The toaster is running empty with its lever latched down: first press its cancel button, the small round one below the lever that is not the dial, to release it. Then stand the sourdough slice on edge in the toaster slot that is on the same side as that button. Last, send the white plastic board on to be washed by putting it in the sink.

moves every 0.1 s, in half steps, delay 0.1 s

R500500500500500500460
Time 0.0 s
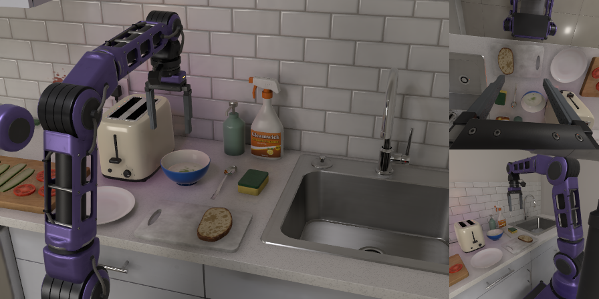C527 R464651571500600499405500531080e430603491

R493508505504500499460
R480520515508500497460
R464534528515500496473
R452550540521500493500
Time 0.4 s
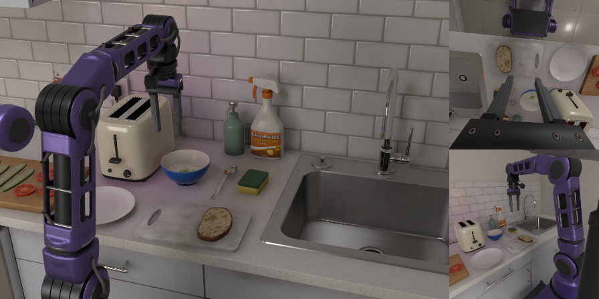C527 R460655574502600505405500531031e428602489

R442560546525500492500
R435564551527500492500
R435564551529500491500
R435564551529500489500
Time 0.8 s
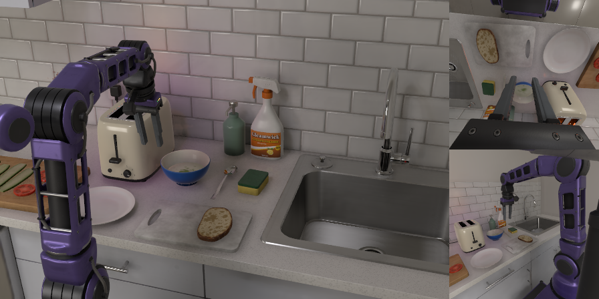C527 R445670586509596527405501531031e425601482

R435564551529500491500
R435564551531500491500
R437564550531502489500
R435564553529502489500
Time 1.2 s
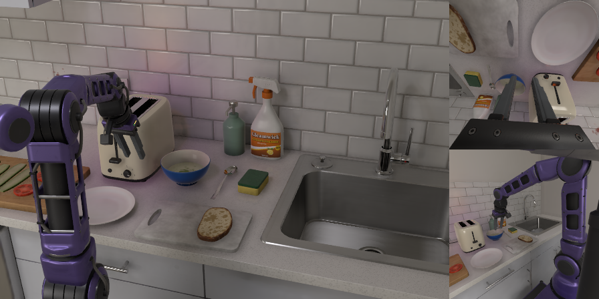C527 R433683595516588544405501531031e423601482

R437562552529500491500
R439562550527500492500
R437562552527500492500
R438562556525500492500e477516574
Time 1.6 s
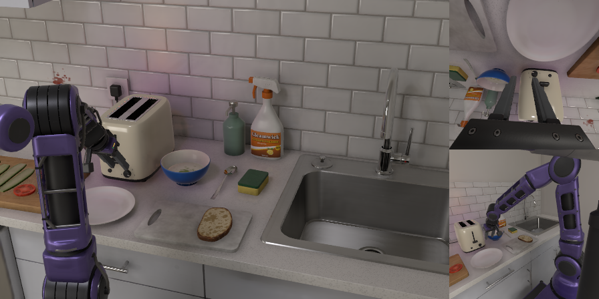C527 R418698608521575562405501532031e422603493

R445558559521500495500
R453554562515498496500
R465550562512500496500
R470546564
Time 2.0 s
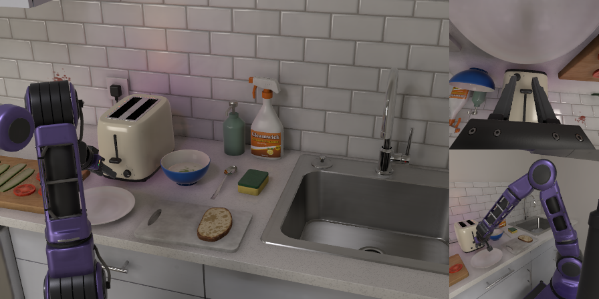C527 R408710620523568570405500531031e416608510

R477540556504500499500
R487530545
R492516528502500500500
R498506512
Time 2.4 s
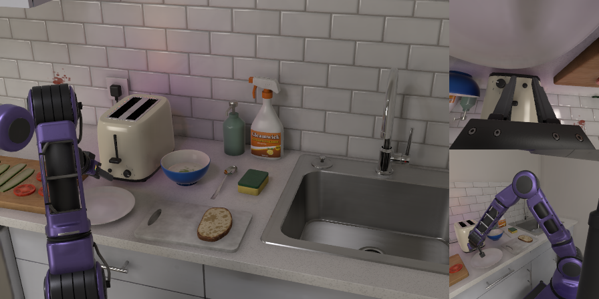C527 R405715628523567570405500531031e412614521

hold
hold
R500498500500500500468
R501500504
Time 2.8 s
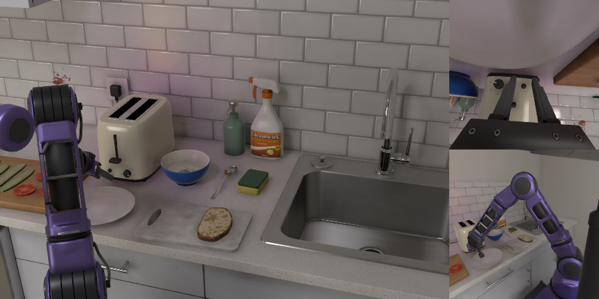C527 R405715629523567570405500531023e412614521

R501500508
R502500510
R502500510
R502502510
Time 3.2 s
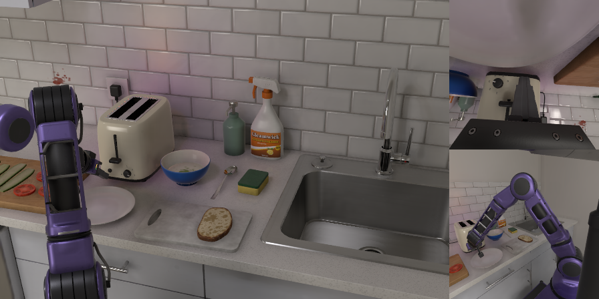C527 R405715631523567570405500531000e412615522

R502502510
R502500510
R502500510
R502500510
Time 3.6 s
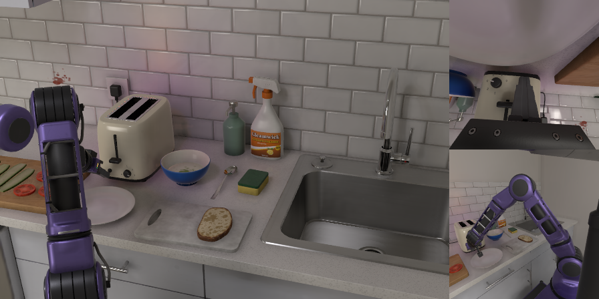C527 R406716633523567570405500531000e412616524

R502500510
R501500508
R501500506
R503500506
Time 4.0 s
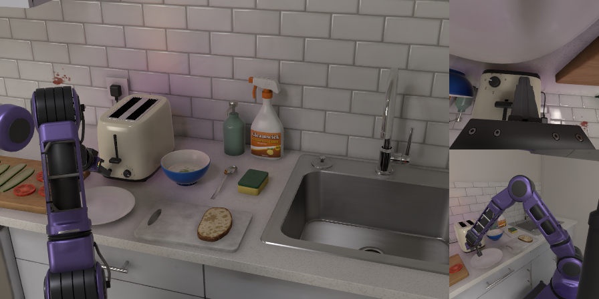C527 R406716634523567570405500531000e412616525

R503500506
R503500506
R503500508
R503500508
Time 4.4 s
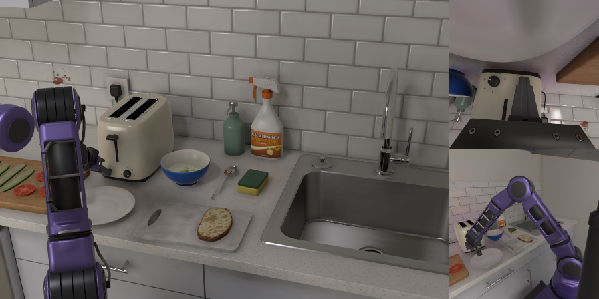C527 R406716635523567570405500531000e413617525

R502500500
R502500500
hold
hold
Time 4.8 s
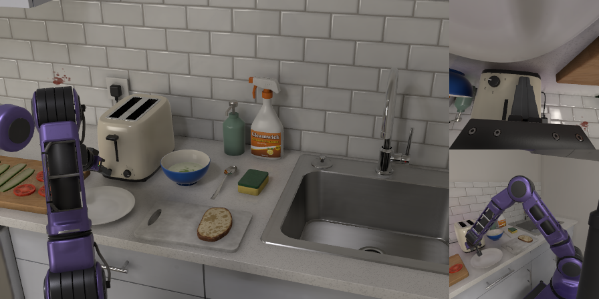C527 R406716635523567570405500531000e412617525

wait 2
R496498490
R492494477
R488486461
R485482456
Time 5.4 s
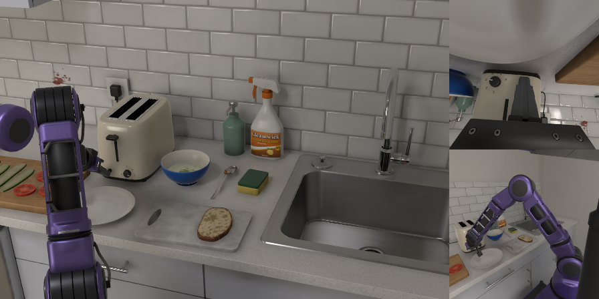C527 R405714630523567570405500531000e412614522

R489488469
hold
hold
hold
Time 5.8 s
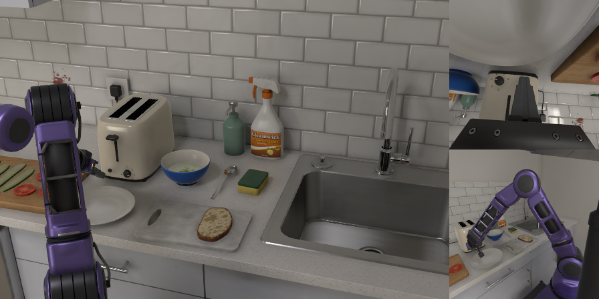C527 R403713627523567570405500531000e412613518

R508490489497498505500
R520482475491496509500
R534472460484496515500
R539470453478494518500
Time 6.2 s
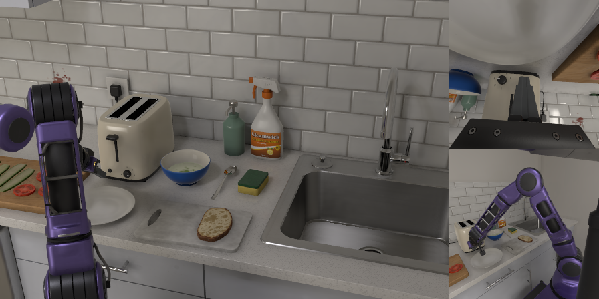C527 R407709622518573566405496530000e417609512

R545466448479492520500
R546470448479492520500
R551474449479492520540
R555480449479492522540
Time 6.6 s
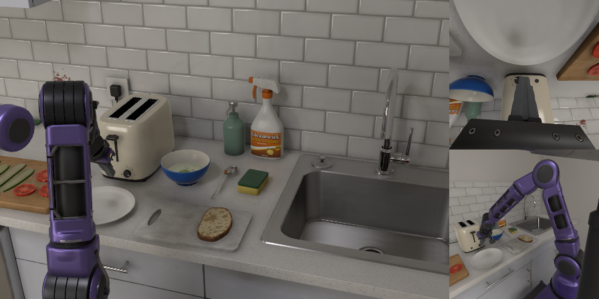C527 R418702611504583555404487526004e428605500

R561484448479492522540
R569490447477492522540
R576494443475492524526
R580496441473490524500
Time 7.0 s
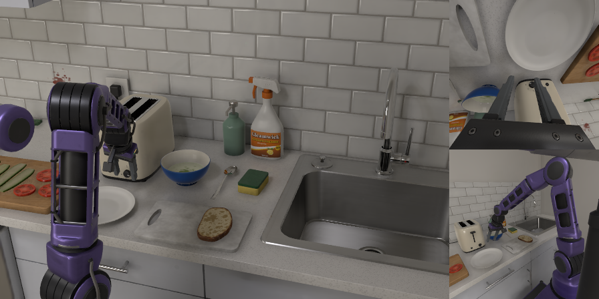C527 R433700599487590541406476524059e434604494

R584496442475490524500
R586496442475490524500e556512507
R584500442475492522500e563516512
R580510445477492520500
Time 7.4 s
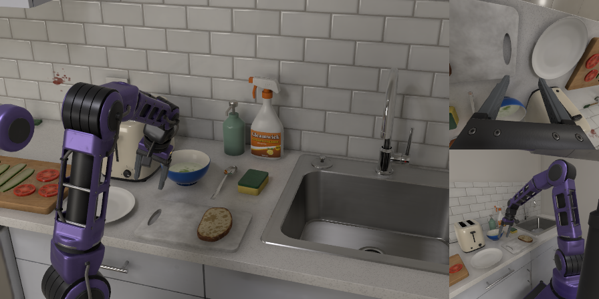C527 R451699587469592523410464523059e444606495

R573524448480494517500
R560540458486496512500
R544550469491498506500
R529550479
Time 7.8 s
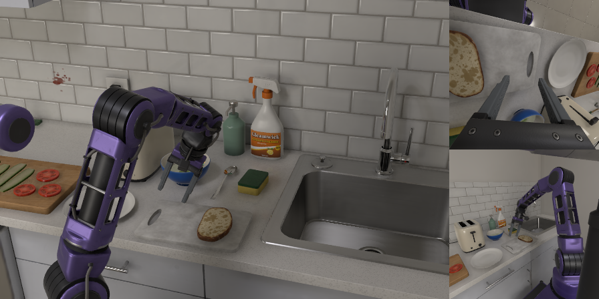C527 R463705579460591513413458524059e455610498

R518540487
R509522494500500500500
hold
hold
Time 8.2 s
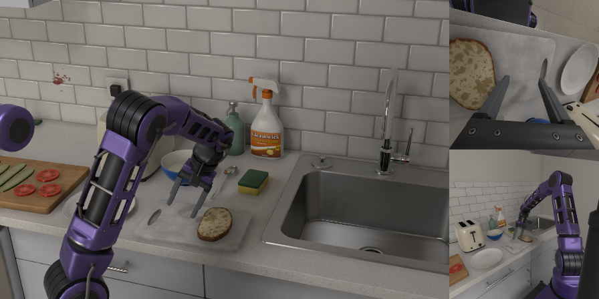C527 R466712576459591512413458525059e458611499

R500500500
hold
R500504500
R500508500
R502510500
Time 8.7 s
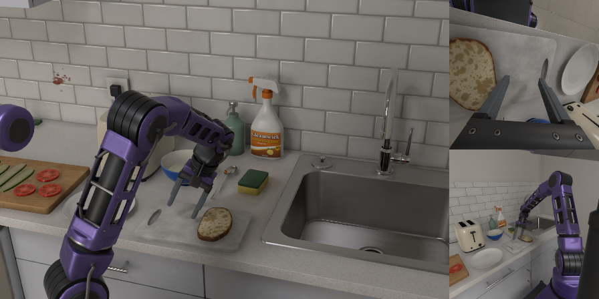C527 R466713576459591511413458525059e459612499

R502508500
R502508500
R500508500
R500508500
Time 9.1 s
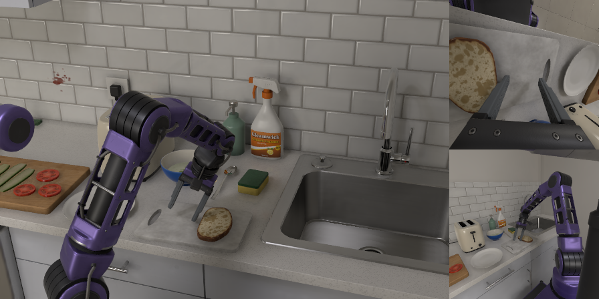C527 R467714576459591512413458525059e459612500

R500508500
R500506500
R500506500
R500506500
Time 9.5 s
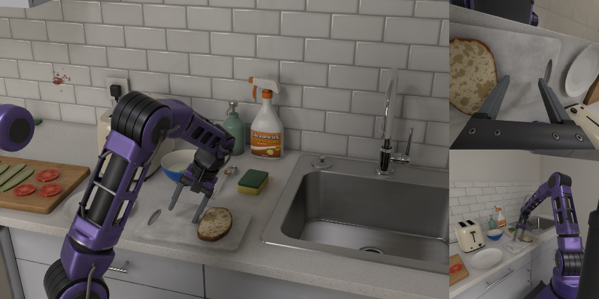C527 R467716576459591512413458525059e460613500

R500506500
R500500500
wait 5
R506496497
R515494496
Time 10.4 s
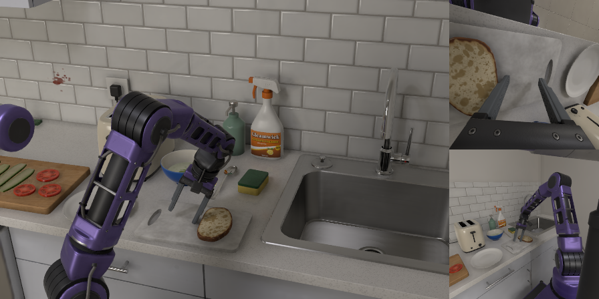C527 R467716576459591511413458525059e460613500

R533494491
R548498486
R554500485
R552500486
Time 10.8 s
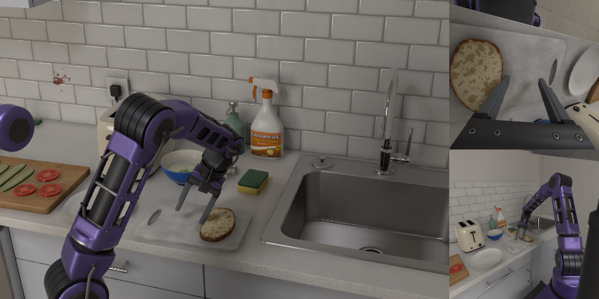C527 R476715573459591512413458525059e463614499

R546500487
R539498488
R523480492
R514464496
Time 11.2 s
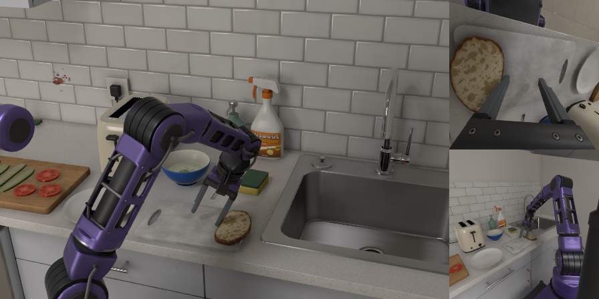C527 R484713571459591512413458525059e466615499

R527470492
R554486485
R579498477
R589502476
